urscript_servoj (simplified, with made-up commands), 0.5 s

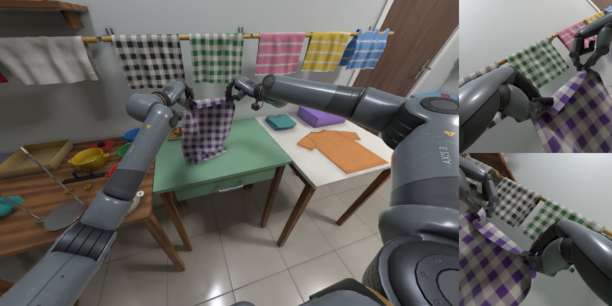R joints 84 76 -79 87 140 -3 -39, 776 -227 1072, 64 38 -67, 58 34 75, 0, tips 17 42 121, 24 56 124, 6 54 123, -14 43 57. L joints 55 12 -24 81 25 -37 12, 772 -53 1078, 62 -43 -66, -54 38 -75, 0, tips 18 -44 122, 25 -59 125, 6 -55 123, -14 -43 56. Torso joints 553. Base. Head -17 40. Camera 131 -25 1318, 73 -23 -64, -30 -95 0
right: servoj([1.4619, 1.3248, -1.3712, 1.5184, 2.4509, -0.0583, -0.6772])
right: rq_move(255)
right: set_thumb([0.017, 0.042, 0.121])
right: set_index([0.024, 0.056, 0.124])
right: set_middle([0.006, 0.054, 0.123])
right: set_ring([-0.014, 0.043, 0.057])
left: servoj([0.9570, 0.2158, -0.4120, 1.4160, 0.4340, -0.6414, 0.2085])
left: rq_move(255)
left: set_thumb([0.018, -0.044, 0.122])
left: set_index([0.025, -0.059, 0.125])
left: set_middle([0.006, -0.055, 0.123])
left: set_ring([-0.014, -0.043, 0.056])
set_torso([0.553])
set_base([0.000, 0.000, 0.0000])
set_head([-0.3016, 0.6987])

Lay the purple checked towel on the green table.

right: servoj([1.3466, 1.1920, -1.2914, 1.3855, 2.3935, 0.0068, -0.7072])
right: set_thumb([0.020, 0.062, 0.112])
right: set_index([0.023, 0.043, 0.119])
right: set_middle([0.006, 0.044, 0.118])
right: set_ring([-0.013, 0.043, 0.057])
left: servoj([0.9881, 0.2080, -0.5004, 1.2204, 0.3104, -0.4548, 0.3561])
left: set_thumb([0.020, -0.063, 0.113])
left: set_index([0.024, -0.046, 0.120])
left: set_middle([0.006, -0.047, 0.119])
left: set_ring([-0.013, -0.042, 0.057])
